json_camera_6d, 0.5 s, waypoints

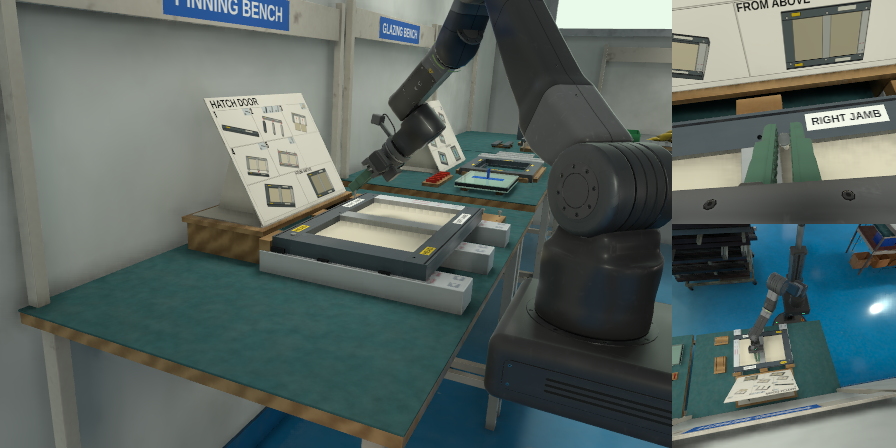R 49 -94 1342, -66 54 52, 48 -23 85, 10. Base. Camera 1202, 4 -96 -28
{"arm": {"position": [0.049, -0.094, 1.342], "rotation": [-0.578, -0.809, 0.109, 0.482, -0.230, 0.846], "gripper": 0.010}, "base": [0.000, 0.000, 0.000]}

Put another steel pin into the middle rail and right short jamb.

{"arm": {"position": [0.012, -0.067, 1.333], "rotation": [-0.586, -0.805, 0.085, 0.443, -0.231, 0.866], "gripper": 0.000}, "base": [0.000, 0.000, 0.000]}
